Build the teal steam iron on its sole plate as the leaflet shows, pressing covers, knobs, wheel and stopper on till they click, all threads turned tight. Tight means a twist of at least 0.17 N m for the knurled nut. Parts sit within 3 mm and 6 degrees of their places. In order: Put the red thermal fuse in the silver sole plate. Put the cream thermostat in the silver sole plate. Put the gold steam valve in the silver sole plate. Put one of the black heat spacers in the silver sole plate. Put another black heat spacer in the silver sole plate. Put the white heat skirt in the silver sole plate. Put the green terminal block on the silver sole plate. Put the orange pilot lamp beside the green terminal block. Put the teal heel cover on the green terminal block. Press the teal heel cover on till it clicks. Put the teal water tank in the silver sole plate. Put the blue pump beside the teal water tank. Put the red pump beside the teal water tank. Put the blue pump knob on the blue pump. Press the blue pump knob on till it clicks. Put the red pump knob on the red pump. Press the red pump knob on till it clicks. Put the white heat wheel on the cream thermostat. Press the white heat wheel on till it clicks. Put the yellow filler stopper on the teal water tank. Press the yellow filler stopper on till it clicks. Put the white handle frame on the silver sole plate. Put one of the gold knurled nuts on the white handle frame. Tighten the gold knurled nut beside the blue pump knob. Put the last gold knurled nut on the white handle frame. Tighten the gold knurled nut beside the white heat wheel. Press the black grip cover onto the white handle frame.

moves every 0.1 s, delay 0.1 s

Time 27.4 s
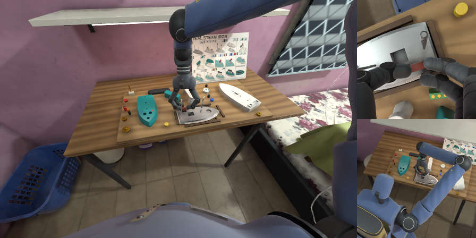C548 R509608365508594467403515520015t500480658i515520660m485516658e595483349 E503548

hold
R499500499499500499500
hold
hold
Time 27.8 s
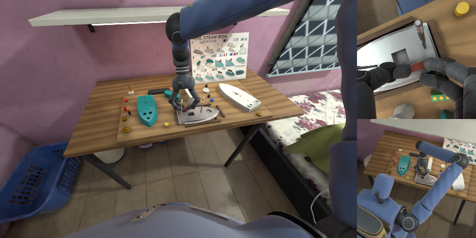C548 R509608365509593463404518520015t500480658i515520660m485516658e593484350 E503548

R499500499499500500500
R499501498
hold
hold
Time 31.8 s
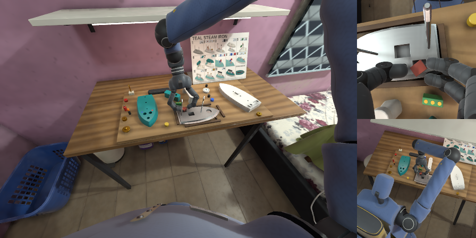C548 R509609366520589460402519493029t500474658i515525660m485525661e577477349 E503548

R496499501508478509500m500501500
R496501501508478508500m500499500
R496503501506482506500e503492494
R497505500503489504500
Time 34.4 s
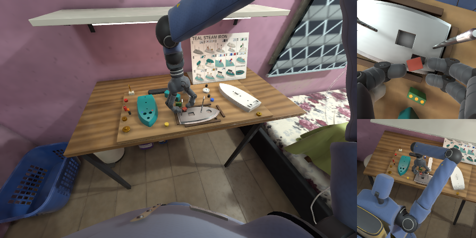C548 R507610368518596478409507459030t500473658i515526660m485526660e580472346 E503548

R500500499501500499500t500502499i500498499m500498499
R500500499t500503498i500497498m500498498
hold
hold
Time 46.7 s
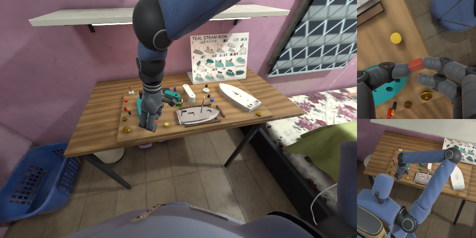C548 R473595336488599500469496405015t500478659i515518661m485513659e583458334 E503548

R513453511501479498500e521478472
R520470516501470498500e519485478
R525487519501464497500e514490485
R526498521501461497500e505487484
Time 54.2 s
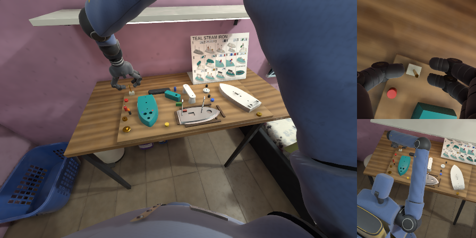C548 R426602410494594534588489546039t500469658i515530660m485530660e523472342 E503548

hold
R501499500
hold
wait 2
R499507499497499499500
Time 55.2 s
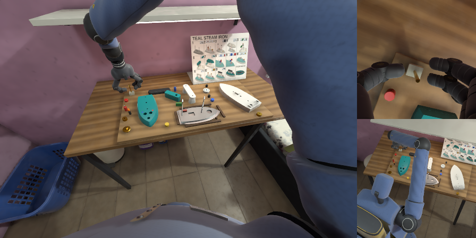C548 R426609410495596527587491549039t500469658i515530660m485530660e522478346 E503548

R500513499499500500500e504520514
R500506499e501512508
hold
hold
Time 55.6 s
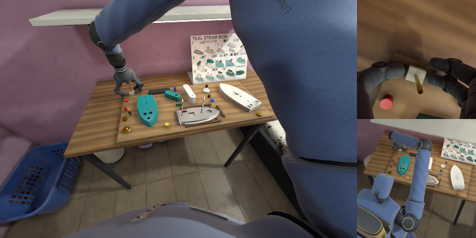C548 R426614410495597525586492550039t500469658i515530660m485530660e523483350 E503548

Rt500506500i500496500m500496500
Rt500507500i500490500m500489500
Ri500495500m500490500
R500499499i500495500m500495500
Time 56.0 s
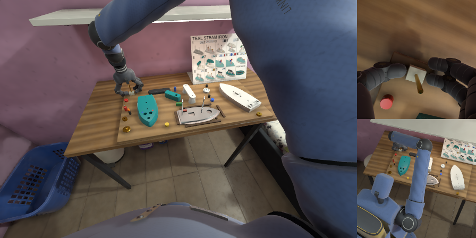C548 R426613410495597525586491550027t500474659i515524660m485524660e523483350 E503548

Rt500498500i500499500m500500499
Rt500500499i500498499m500499499
Rt500503497i500497498m500496498
Rm500497499
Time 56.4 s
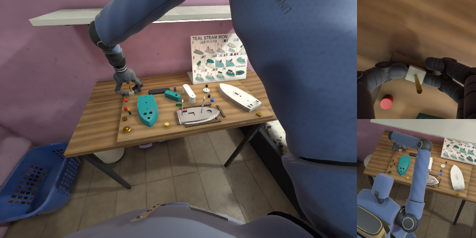C548 R426613410495597525586491550026t500474658i515522660m485522660e523483350 E503548

Rt500503499m500496499
R500497499t500502500i500498500
R500494499
R500489499t500503500
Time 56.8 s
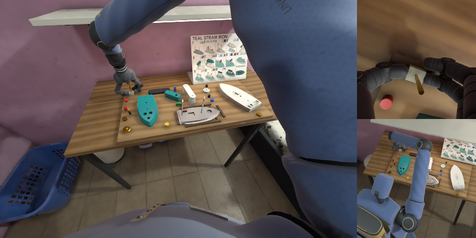C548 R426613410495597525586491550023t500475658i515519658m485522660e523482350 E503548

R500485499m500496499
R500489499
R500495499
hold
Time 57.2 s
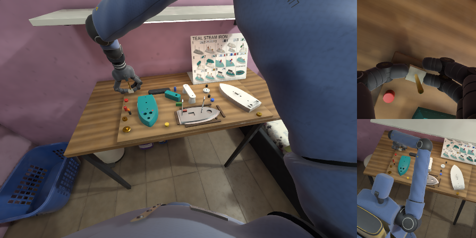C548 R426609410495597526586491550022t500475658i515518658m485522660e524480348 E503548

hold
R503486497500498500500
R510475492500496499500
R526474483500491499500t500503498i500498500m500494498
R541483473499486499500
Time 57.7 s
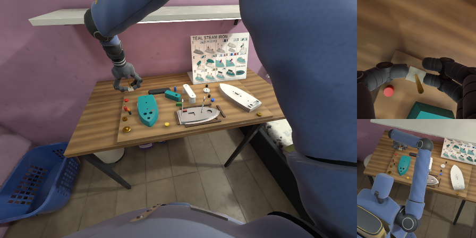C548 R428604408495597525585491552022t500475658i515518658m485522660e527476347 E503548

R552491468499483499500t500504498
R555496467499482499500m500494498
R555499466499481499500t500505498i500499500m500493498
R554499465499481499500t500506498m500493497e560485489
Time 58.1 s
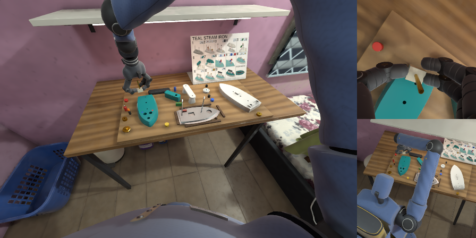C548 R450600395490597523568490572021t500475658i515516658m485521660e555465343 E503548

R554499465499481499500i500498500e558487487
R553500466499482499500t500507498m500491497e557491486
R547508470499484499500e550499491
R539516475500486499500t500506498m500491497e539505496
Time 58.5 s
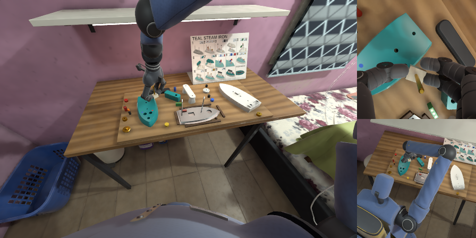C548 R470600382485597520549490586020t500476659i515515658m485522661e574460338 E503548

R524520485500492499500t500504498m500492497e522509503
R510519493499497499500i500501500e508511508
R501511498t500503499i500502501m500493497e501508507
Rt500502499m500494497e500504503
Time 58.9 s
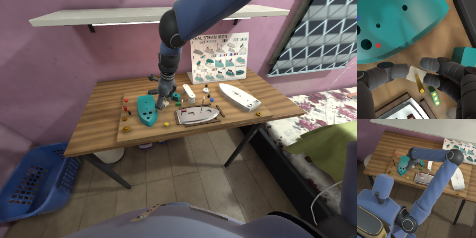C548 R481608375483597518537490592020t500476659i515515658m485522661e584463338 E503548

Ri500502501
R499498499500500500500
R499499499
hold
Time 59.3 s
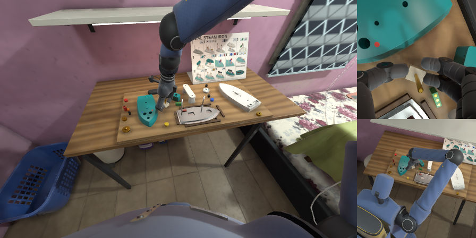C548 R481608375483597518537490592021t500476659i515516659m485521661e584463338 E503548

Rt500504498i500499499m500493497
R498499499
hold
Rt500505498i500499500
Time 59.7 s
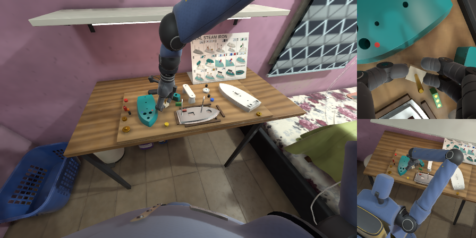C548 R481608375483597517537490592021t500476659i515516659m485521661e584463338 E503548

R499499499m500492497
Ri500499500
R499502499
R500507499
R501511499500500501500m500493497
R500511499t500504498
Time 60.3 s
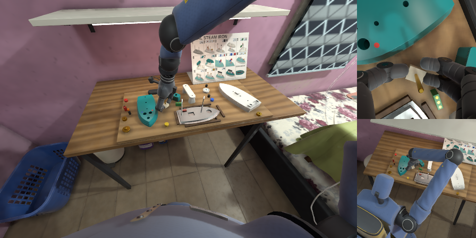C548 R481610375483597517537490592020t500476659i515515659m485521661e584465340 E503548

R500507499i500501500
R499503499
hold
hold
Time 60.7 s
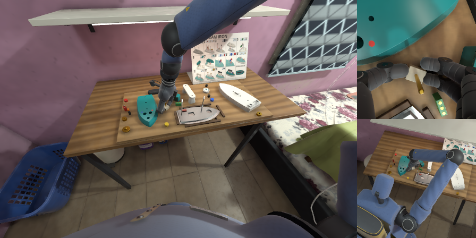C548 R481613375482597517537490592020t500476659i515516659m485521661e584467341 E503548

Rt500502499m500496498
Rt500500501m500499500
Rt500498500i500501500m500501500
Rt500497500i500503500m500503500
Rt500496500i500505500m500504500
Rt500494500i500509500m500506500
Rt500497500i500508501m500506500
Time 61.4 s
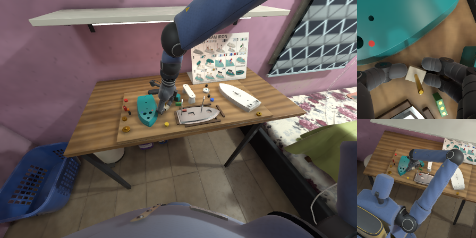C548 R481613375483597517537490592026t500473659i515518659m485524661e584467341 E503548

Ri500506501
Rm500501499
Rm500499500
hold
Rm500499500
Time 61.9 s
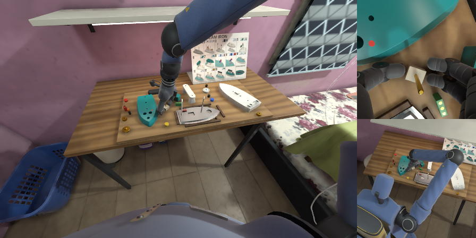C548 R481613375482597517537490592035t500470659i515526659m485528660e584467341 E503548

hold
Rt500501500
hold
R499497499499505500500
R500494499497514501500e499499500
R500490499494525501500t500501500e499499500
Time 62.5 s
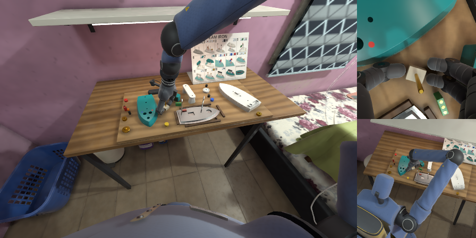C548 R481613375483597517546492589034t500471659i515526659m485528660e584466341 E503548

R500486499491535502500e500501501
R500485498490542502500e501502501
R500483498490545501500e500502502
R500484498490545500500e498503503
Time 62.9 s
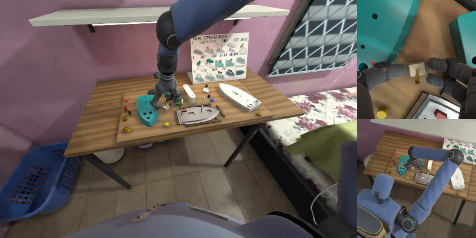C548 R482608374488598513583503556034t500471659i515526659m485528660e584466341 E503548

R500483499491545500500e497503503
R500484498492545499500e497503503
R500484499493546498500e496503503
R500486498493544498500e494504504
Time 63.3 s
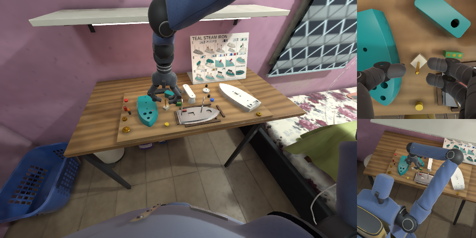C548 R483600374495600505599505484034t500471659i515526660m485528660e583467341 E503548

R500490499494541497500
R500497499496533497500
R500507499498521498500
R500510499499510499500
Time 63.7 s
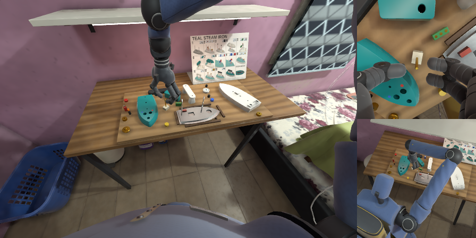C548 R483599374500600500580501440034t500471659i515526660m485528660e581470344 E503548

hold
R499500499
hold
hold
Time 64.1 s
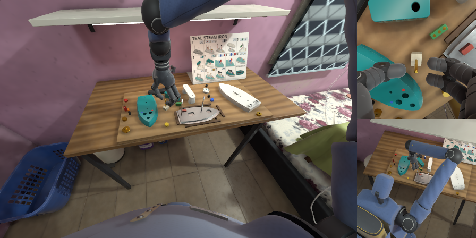C548 R483601374500600500578500438033t500471659i515526660m485528660e581471345 E503548

R499507499500500499500
R499515499
R498519499
R499519500
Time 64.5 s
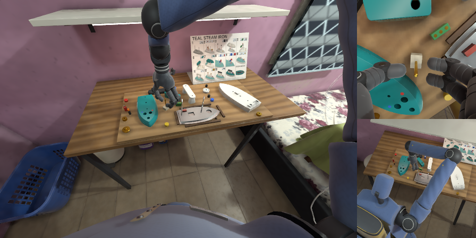C548 R483606374501600500578499438033t500471659i515526660m485528660e580474347 E503548

R499516499
R499512499e497507505
R499507499
hold
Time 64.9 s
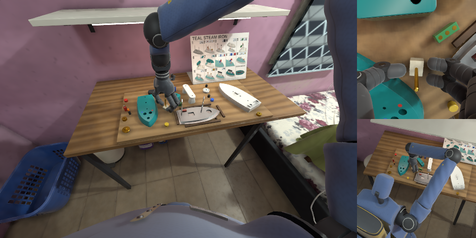C548 R483612374501600500578499438033t500471659i515526660m485528660e578477349 E503548

hold
Rt500504500i500496501m500496500
Rt500505500m500495500
Ri500495500m500495500
Rt500503500i500495500m500495500
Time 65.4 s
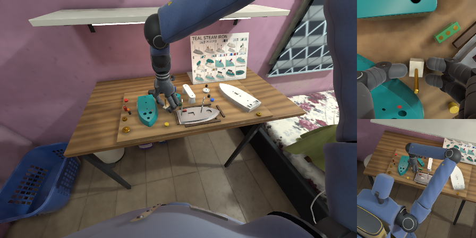C548 R483612374501600500578499438026t500475659i515523660m485524660e578477349 E503548

Rt500503500i500495500m500495500
Ri500495500m500495500
Rt500503500i500495500m500495500
Rt500500499i500499499m500499499
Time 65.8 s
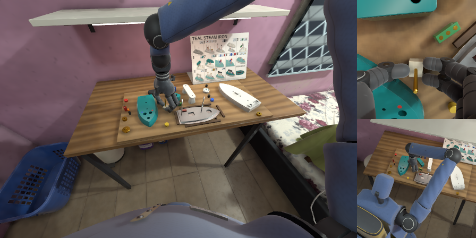C548 R483612374501600500578499438019t500477659i515519661m485519661e578477349 E503548

Rt500502498i500498498m500498498
hold
R499499499t500504498i500497499m500497499
R499497499t500503499
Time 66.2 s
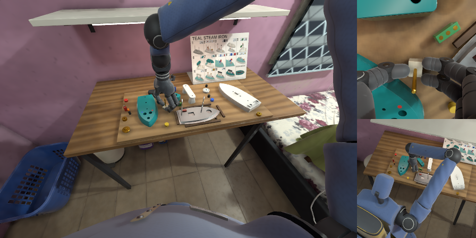C548 R483612374501600500578499438018t500478658i515518660m485518660e578477349 E503548

R499494499
R499490499t500503499
R499486499t500504499i500497499
R499489499
